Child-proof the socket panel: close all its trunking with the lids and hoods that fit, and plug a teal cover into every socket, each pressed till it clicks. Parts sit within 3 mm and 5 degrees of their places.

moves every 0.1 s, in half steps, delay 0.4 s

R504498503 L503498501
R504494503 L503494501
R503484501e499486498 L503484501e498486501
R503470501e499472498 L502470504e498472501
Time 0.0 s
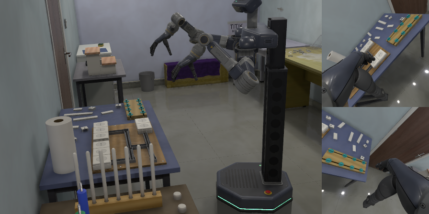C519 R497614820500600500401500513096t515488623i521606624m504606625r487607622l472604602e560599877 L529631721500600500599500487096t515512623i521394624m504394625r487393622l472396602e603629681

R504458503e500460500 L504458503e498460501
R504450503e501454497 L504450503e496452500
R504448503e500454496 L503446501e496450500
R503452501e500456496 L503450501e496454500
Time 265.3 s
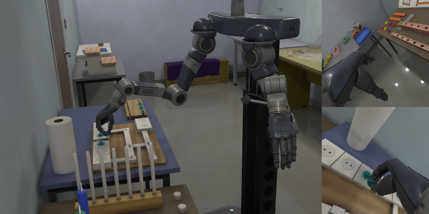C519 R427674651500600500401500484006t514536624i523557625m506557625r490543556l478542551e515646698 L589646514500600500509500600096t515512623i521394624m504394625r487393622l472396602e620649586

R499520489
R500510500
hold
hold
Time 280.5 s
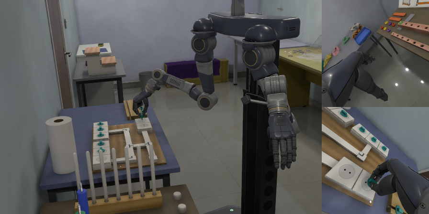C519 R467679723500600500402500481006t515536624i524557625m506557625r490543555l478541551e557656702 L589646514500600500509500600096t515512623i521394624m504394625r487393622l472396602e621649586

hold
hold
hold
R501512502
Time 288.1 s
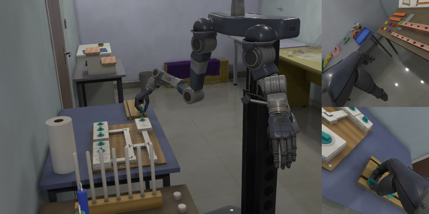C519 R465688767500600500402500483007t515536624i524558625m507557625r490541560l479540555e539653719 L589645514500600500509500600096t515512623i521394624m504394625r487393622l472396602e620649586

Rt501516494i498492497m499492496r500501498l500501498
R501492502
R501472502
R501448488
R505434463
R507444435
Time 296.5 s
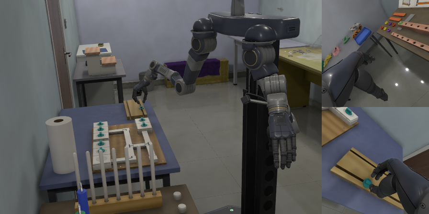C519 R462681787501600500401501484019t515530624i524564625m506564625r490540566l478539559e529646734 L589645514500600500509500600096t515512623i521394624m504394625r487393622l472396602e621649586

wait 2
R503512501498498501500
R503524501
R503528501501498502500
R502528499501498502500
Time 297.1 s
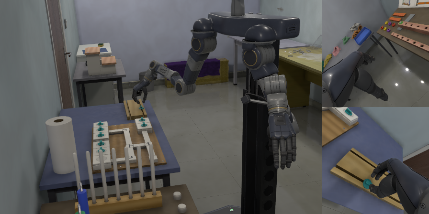C519 R462681787501600500401501484019t515530624i524564625m506564625r490540566l478539559e529646734 L589645514500600500509500600096t515512623i521394624m504394625r487393622l472396602e621649586

R502520499
R502512499
hold
hold
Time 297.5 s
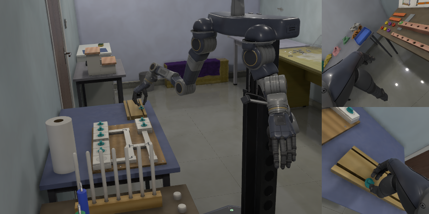C519 R462686787500600500402500483019t515530624i524564625m506564625r490540566l478539559e530646733 L589645514500600500509500600096t515512623i521394624m504394625r487393622l472396602e621649586

hold
Rt500504500i500496500m500495500
hold
Ri500495500
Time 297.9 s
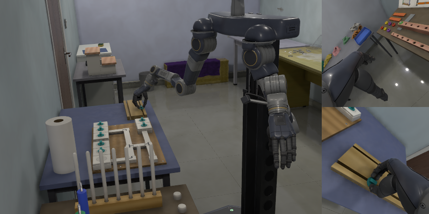C519 R462688787499600500402499483019t515530624i524564625m506564625r490540566l478539559e530646733 L589645514500600500509500600096t515512623i521394624m504394625r487393622l472396602e621649586

Rt500501500i500495500m500495500
Rt500498500i500501500m500495500
Ri500501500m500495500
Rt501503499i500498499m500499499
Rt501510498i499493499m500497498r500500498l501500499
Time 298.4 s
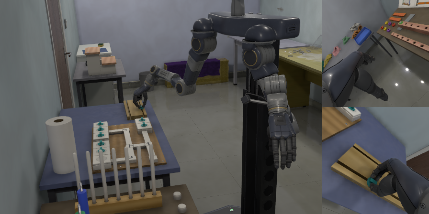C519 R462688787499600500402499483011t515533624i524559626m506558625r490540566l478539559e530646733 L589645514500600500509500600096t515512623i521394624m504394625r487393622l472396602e621649586

Rt502516495i498490497m500494496r500500497l501500497
Rt501516495m500493496
Ri499492497m500492496r500500497l501500497
Rr500500497l501501498
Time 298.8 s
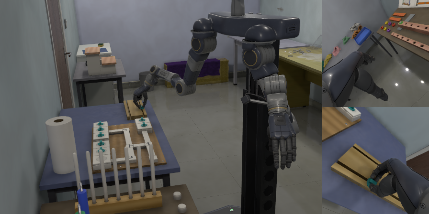C519 R462688787500600500402500482009t515533624i524557625m506556625r490540566l479539559e530646733 L589645514500600500509500600096t515512623i521394624m504394625r487393622l472396602e621649586

Rt501515495l501501498
Rr500500497l500500498
hold
R503490501r500501497l500500498
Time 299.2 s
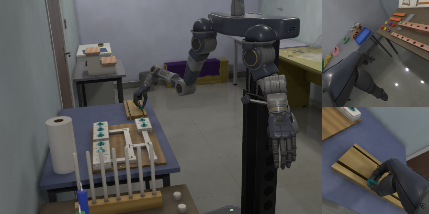C519 R462688787500600500402500483006t515534624i524556625m507555625r490540562l479539555e530646733 L589645514500600500509500600096t515512623i521394624m504394625r487393622l472396602e621649586

R503470501
R499448487500500500500
R496436462r499501498l500501499
R490444436
R486466414
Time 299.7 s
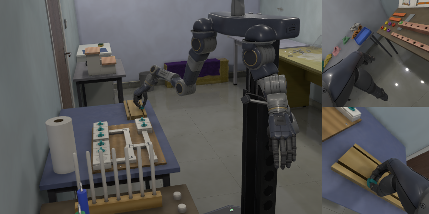C519 R462687787500600500402500482006t515534624i524556625m507556625r491540558l479540553e530646733 L589645514500600500509500600096t515512623i521394624m504394625r487393622l472396602e621649586

R484486399
R482496396r500502499l500501499
R483498398
R483500398
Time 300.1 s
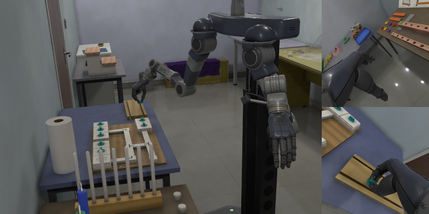C519 R460675777500600500402500483006t515534624i524556625m507555625r490541557l479541552e531649728 L589645514500600499509500600096t515512623i521394624m504394625r487393622l472396602e621649586

R483500398
R481500398
R483500398
R483500398
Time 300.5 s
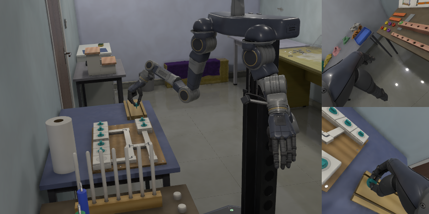C519 R455674754500600500402500483006t515534624i524556625m507555625r490543556l478542551e536653717 L589645514500600500509500600096t515512623i521394624m504394625r487393622l472396602e621649586

R481498398
R483498398
R483500398
R483500398
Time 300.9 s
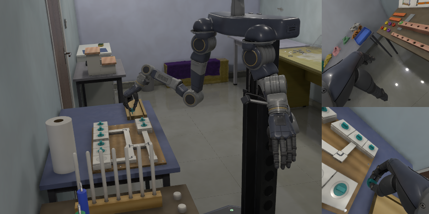C519 R451674731500600500402500483006t515534624i524556625m507555625r490543556l478542551e540655710 L589645514500600500509500600096t515512623i521394624m504394625r487393622l472396602e621649586

R482498400
R482498400498500501500e481496502
R481500398
R481500398
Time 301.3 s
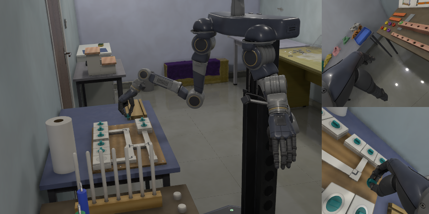C519 R446674709500600500402500483006t515534624i524556625m507555625r490543556l478542551e541655708 L589646514500600500509500600096t515512623i521394624m504394625r487393622l472396602e621649586

R483500398
R483498398t502516495m499493497
R483498398
R481498398
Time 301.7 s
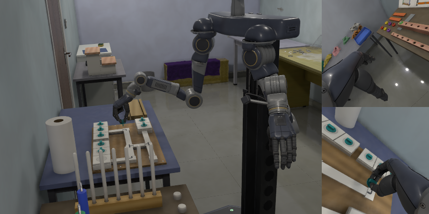C519 R442674686500600500402500482006t515534624i524556625m507555625r490543556l478542551e535654707 L589645514500600500509500600096t515512623i521394624m504394625r487393622l472396602e621649586

R482498400
R484498399
R484498399
R481498398
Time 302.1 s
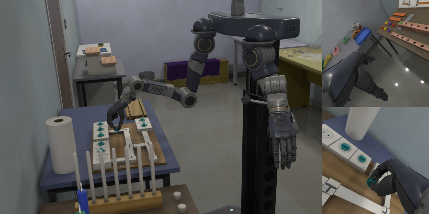C519 R437674663500600500402500482006t515535624i524556625m507556625r490543556l478542551e525651703 L589646514500600500509500600096t515512623i521394624m504394625r487393622l472396602e621649586

R481498398
R484498399
R483500402500502500500
R484506408
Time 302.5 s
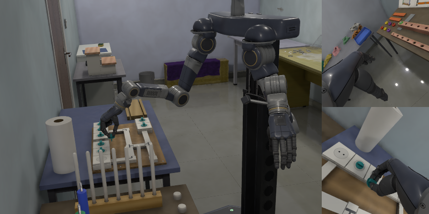C519 R433674640500600500402500483006t515535624i524556625m507556625r490543556l478542551e514645694 L589646514500600500509500600096t515512623i521394624m504394625r487393622l472396602e621649586

R488512431
R494522463
R499522489
R501510502
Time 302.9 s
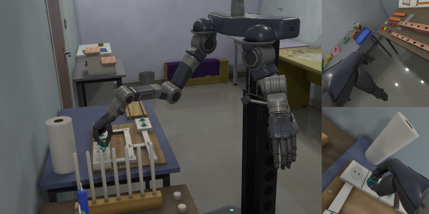C519 R429675618500600500401500483006t515535624i524556625m507556625r490543556l478542551e505634680 L589646513500600500509500600096t515512623i521394624m504394625r487393622l472396602e621649586

hold
hold
hold
hold
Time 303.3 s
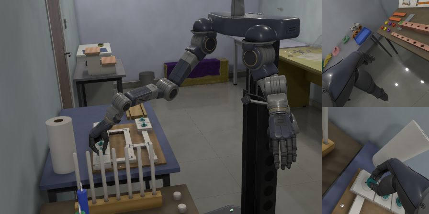C519 R427679610500600500401500483006t515535624i524556625m507556625r490543556l478542551e504631675 L589646513500600500509500600096t515512623i521394624m504394625r487393622l472396602e621649586

hold
R501498506
hold
hold
hold
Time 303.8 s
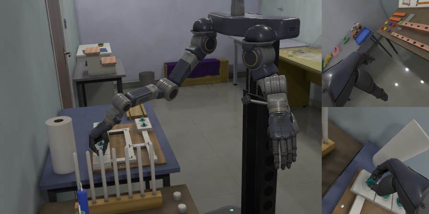C519 R427679610500600500401500483006t515535624i524556625m507556625r490543556l478542551e504631676 L589646513500600500509500600096t515512623i521394624m504394625r487393622l472396602e621649586

R500502500500494500500
R500506500498490501500
R501508502498492501500
R501510502
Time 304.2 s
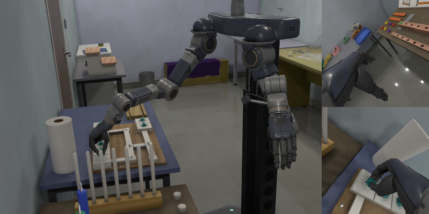C519 R427679610500600500401500483006t515535624i524556625m507556625r490543556l478542551e504632676 L589646513500600500509500600096t515512623i521394624m504394625r487393622l472396602e621649586

R501510502
R501510502
R502508504
hold
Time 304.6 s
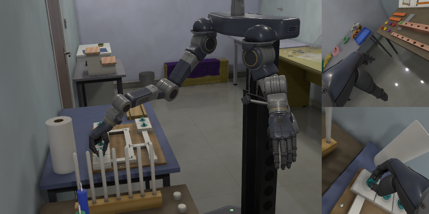C519 R427681610500600499402499478006t515535624i524556625m507556625r490543556l478542551e504632677 L589646513500600500509500600096t515512623i521394624m504394625r487393622l472396602e621649586

hold
R502512504
R502518504
R502526504
